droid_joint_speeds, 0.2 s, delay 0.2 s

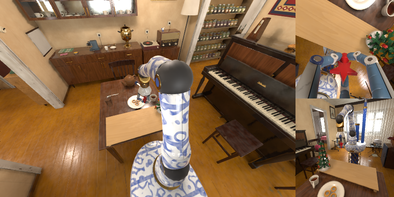R joints 2 18 1 105 0 57 95, 490 -5 298, 0 1 -100, -10 -100 -1, 14, tips 0 -15 145, 12 7 144, -13 8 144. Torso joints 586. Base. Head -18 47. Camera 16 126 850, 65 -21 -73, -31 -95 0

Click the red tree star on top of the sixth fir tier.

[0.29, 0.17, -0.19, -0.60, 0.11, 0.44, -0.07, 0.89, 0.000, 0.000, 0.000, 0.000, 0.000, 0.000, 0.000, 0.000, 0.000, 0.000, 0.000, 0.000, 0.00, 0.00, 0.00]
